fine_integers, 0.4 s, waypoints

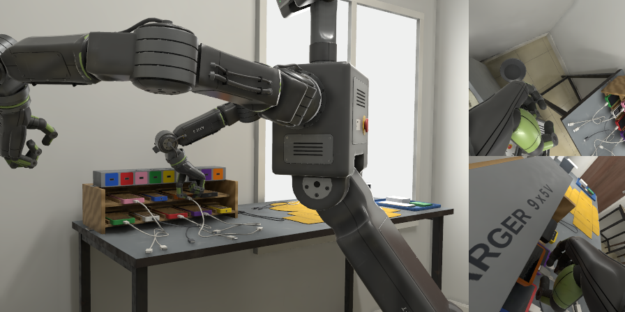R 531 -248 84, 4 1 -100, -49 -87 -3, 9, tips 18 30 106, 18 64 108, 7 43 73, -10 42 63, -22 40 56. L 472 418 267, -5 -90 -42, -55 -33 77, 12, tips 17 -28 106, 17 -66 107, 6 -43 74, -10 -40 66, -22 -39 60. Base. Camera -238 1072 303, 42 -91 -5, -91 -42 1
53081,-24753,8380,-30178,7931,-499,919,1794,2961,10630,1798,6433,10804,651,4326,7254,-991,4150,6270,-2200,4017,5639,47234,41794,26689,19254,-6154,3210,1157,1738,-2831,10609,1737,-6628,10726,636,-4348,7408,-1004,-4020,6590,-2155,-3899,5957,0,0,0

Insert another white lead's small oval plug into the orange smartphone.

51221,-23621,8305,-30199,7658,-409,911,1839,2904,10643,1803,6418,10798,650,4308,7414,-989,4027,6512,-2162,3973,5877,47224,41791,26689,19250,-6154,3209,1152,1710,-2854,10640,1705,-6597,10733,634,-4358,7428,-1006,-4022,6600,-2074,-3887,5898,-8,-3,2
